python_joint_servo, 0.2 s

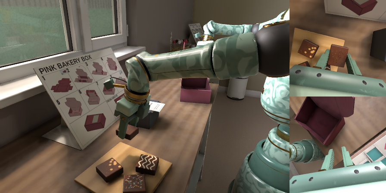R joints 60 63 -53 101 124 -93 -6, 480 -287 145, 6 46 -89, 90 -40 -15, 24. L joints 84 70 -91 81 105 -70 27, 530 501 87, 26 -2 -96, -7 -100 0, 47. Torso joints 318. Base. Camera 243 940 425, 42 -82 -39, -89 -46 0
right.servo_j([1.055, 1.102, -0.933, 1.756, 2.169, -1.626, -0.102])
right.gripper.move(0.024)
left.servo_j([1.464, 1.230, -1.594, 1.408, 1.833, -1.226, 0.467])
left.gripper.move(0.047)
torso.move(0.318)
base.move(0.000, 0.000, 0.000)

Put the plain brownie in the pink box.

right.servo_j([1.055, 1.101, -0.933, 1.755, 2.168, -1.625, -0.103])
left.servo_j([1.557, 1.256, -1.660, 1.637, 1.777, -1.294, 0.732])
left.gripper.move(0.046)
